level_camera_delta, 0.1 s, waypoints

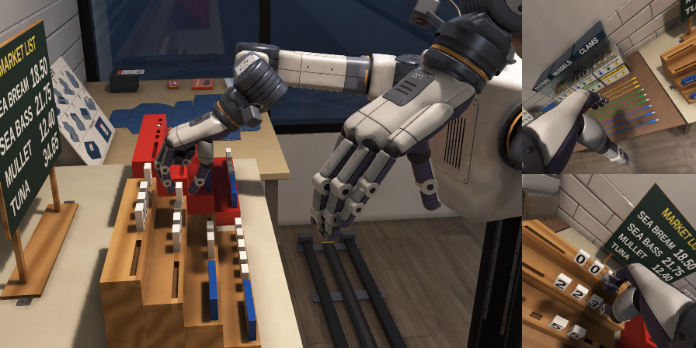R -141 427 960, -20 98 -2, -97 -20 -10, 22, tips 15 28 124, 24 65 125, 6 65 126, -10 40 66, -22 39 59. L 111 255 518, 0 100 0, 95 0 31, 96, tips 15 12 123, 21 -106 124, 4 -106 125, -13 -107 122, -28 -104 102. Camera 620, 0 39 92, 100 1 0

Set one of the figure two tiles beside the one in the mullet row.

R496531454500499499499t500500500i500501500m500500500r500500500l500500500 L500500501500500500500
